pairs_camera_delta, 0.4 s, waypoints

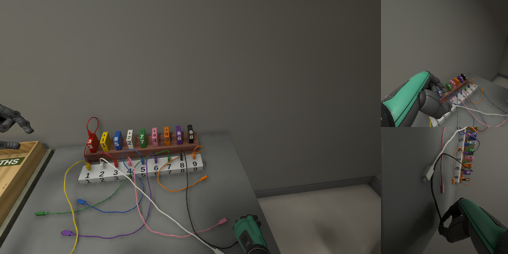R 203 322 581, 61 18 77, -61 -50 61, 2, tips 15 35 124, 16 60 125, 7 45 63, -10 43 56, -22 42 51. L -367 20 391, 56 55 62, -20 81 -55, 13, tips 15 -27 124, 15 -67 126, 6 -44 74, -10 -40 66, -22 -39 60. Base. Head -8 40. Camera 656, 0 -76 -65

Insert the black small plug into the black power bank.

R: position x=-14 y=-55 z=-22 rotation rx=+0.7 ry=-0.1 rz=+0.1 grip=-2 thumb thumb_x=+1 thumb_y=+9 thumb_z=-3 index index_x=+2 index_y=-10 index_z=-3 middle middle_x=+0 middle_y=+0 middle_z=+0 ring ring_x=+0 ring_y=+0 ring_z=+0 little little_x=+1 little_y=-1 little_z=+0 | L: position x=+0 y=+0 z=+0 rotation rx=+0.0 ry=-0.1 rz=+0.0 grip=-1 thumb thumb_x=+1 thumb_y=+0 thumb_z=+0 index index_x=+0 index_y=+0 index_z=+0 middle middle_x=+0 middle_y=+1 middle_z=-1 ring ring_x=+0 ring_y=+0 ring_z=-2 little little_x=+0 little_y=+0 little_z=-1 | base forward=+0 left=+0 turn_left=+0.0 | head pan=+0.0 tilt=+0.1
